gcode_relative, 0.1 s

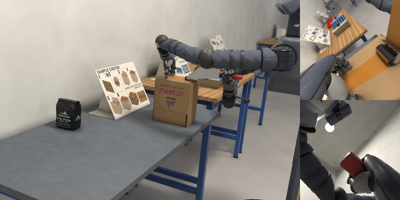R 312 141 1120, 6 86 50, -4 -50 87, 0, tips 19 59 107, 20 39 77, 6 33 75, -8 29 72, -19 31 77. L 659 83 1045, 0 -1 -100, 2 100 -1, 70, tips 15 -4 124, 21 -89 125, 4 -89 125, -12 -90 121, -27 -91 108. Base. Camera -58 1945 1446, 39 -88 -27, -90 -42 7

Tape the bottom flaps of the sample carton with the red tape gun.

T1 G91 G1 X-8.2 Y0.2 Z-16.7 A-0.2 B-3.9 C0.1 S0.0
T2 G91 G1 X0.0 Y0.0 Z0.0 A0.0 B0.0 C0.0 S70.0
